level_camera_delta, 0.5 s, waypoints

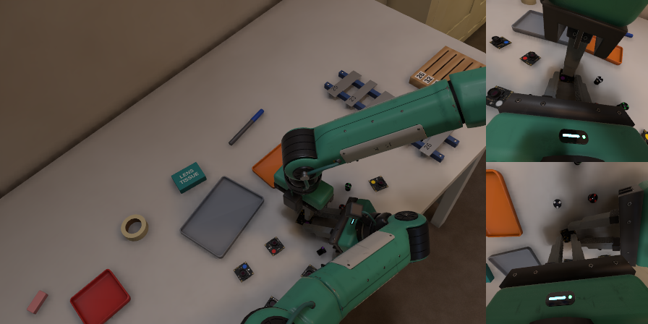R 18 833 428, -1 100 -1, 77 0 -64, 17. L 37 854 415, -78 46 43, 49 0 87, 31. Camera 870, -11 82 56, 99 13 0

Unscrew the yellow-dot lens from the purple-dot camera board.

R500500500500402501496 L500500500500500500490
